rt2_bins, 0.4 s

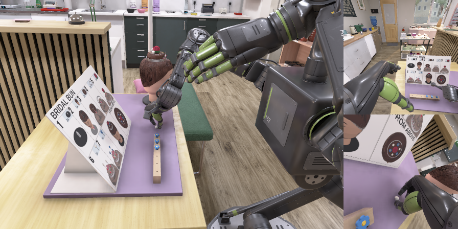R 475 -227 777, -18 -25 -95, 69 -73 6, 7, tips 15 31 124, 15 63 125, 7 42 70, -10 41 62, -22 40 56. L 358 149 1139, 30 -53 -80, -92 -37 -10, 96, tips 15 12 123, 21 -106 124, 4 -106 125, -13 -107 122, -28 -104 102. Base. Camera 471 631 1285, -6 -88 -47, -100 5 3

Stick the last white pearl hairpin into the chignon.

0 128 130 128 94 166 121 236 128 128 128 128 128 128 127 128 129 128 128 130 128 128 129 128 128 128 128 128 128 0 128 128 128 128 128 128 128 128 128 128 128 128 128 128 128 128 128 128
